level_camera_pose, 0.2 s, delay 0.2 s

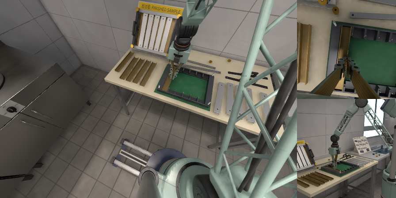R 186 589 555, 0 100 0, 92 0 -39, 2. Base. Camera 634, 0 86 51, 100 0 0
R546647389500600500592500461002 B500500500

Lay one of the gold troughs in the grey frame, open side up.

R546649389500600500592500461017
